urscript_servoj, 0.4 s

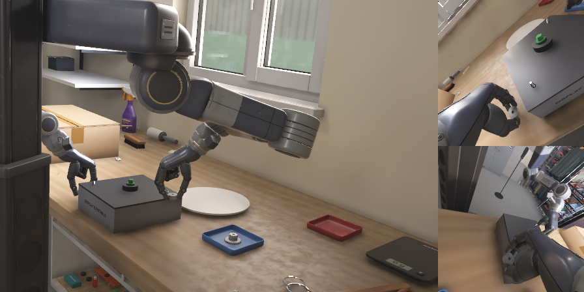R joints 53 73 -100 96 107 -71 -76, 377 -130 96, 0 0 -100, -39 92 0, 19, tips 15 29 124, 24 64 125, 6 63 126, -10 43 56, -22 42 51. L joints 90 34 -106 111 37 -63 -6, 414 179 33, -1 0 -100, -86 50 1, 19, tips 16 -29 125, 24 -63 126, 7 -62 125, -10 -43 56, -22 -42 51. Torso joints 552. Base. Camera -739 -602 523, 93 29 -23, 32 -94 9
servoj([0.9326, 1.2678, -1.7376, 1.6725, 1.8754, -1.2372, -1.3326]) # right
rq_move(204) # right
set_thumb([0.015, 0.029, 0.124]) # right
set_index([0.024, 0.064, 0.125]) # right
set_middle([0.006, 0.063, 0.126]) # right
set_ring([-0.010, 0.043, 0.056]) # right
set_little([-0.022, 0.042, 0.051]) # right
servoj([1.5715, 0.5912, -1.8446, 1.9430, 0.6442, -1.0940, -0.1077]) # left
rq_move(205) # left
set_thumb([0.016, -0.029, 0.125]) # left
set_index([0.024, -0.063, 0.126]) # left
set_middle([0.007, -0.062, 0.125]) # left
set_ring([-0.010, -0.043, 0.056]) # left
set_little([-0.022, -0.042, 0.051]) # left
set_torso([0.552])
set_base([0.000, 0.000, 0.0000])

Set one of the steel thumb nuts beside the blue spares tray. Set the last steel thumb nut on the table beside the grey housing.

servoj([1.1812, 1.2129, -1.8906, 1.8343, 1.7196, -1.0304, -1.1354]) # right
rq_move(244) # right
set_thumb([0.015, 0.038, 0.122]) # right
set_index([0.023, 0.059, 0.124]) # right
set_middle([0.006, 0.058, 0.124]) # right
set_little([-0.021, 0.042, 0.051]) # right
servoj([1.6051, 0.5814, -1.8975, 1.9035, 0.6290, -1.0363, -0.1275]) # left
rq_move(245) # left
set_thumb([0.016, -0.042, 0.121]) # left
set_index([0.023, -0.056, 0.123]) # left
set_middle([0.006, -0.057, 0.123]) # left
set_ring([-0.010, -0.042, 0.056]) # left
set_base([0.000, 0.000, 0.0004])
